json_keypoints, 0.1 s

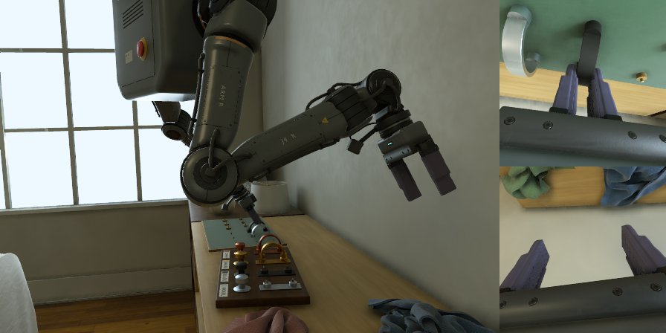R 285 -480 327, 21 -39 -90, 42 86 -27, 94. L 563 448 58, 45 -22 -86, 42 91 0, 18. Base. Camera -396 -874 448, 57 81 -9, 82 -58 -3
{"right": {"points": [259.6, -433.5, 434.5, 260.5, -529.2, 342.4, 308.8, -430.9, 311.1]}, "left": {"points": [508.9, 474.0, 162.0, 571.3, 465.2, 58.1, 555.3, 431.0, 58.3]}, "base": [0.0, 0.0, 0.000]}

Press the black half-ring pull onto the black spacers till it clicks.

{"right": {"points": [259.4, -433.7, 434.6, 260.5, -529.4, 342.4, 308.8, -430.9, 311.3]}, "left": {"points": [508.9, 473.8, 171.0, 567.5, 457.1, 67.2, 559.1, 439.0, 67.2]}, "base": [0.0, 0.1, 0.000]}
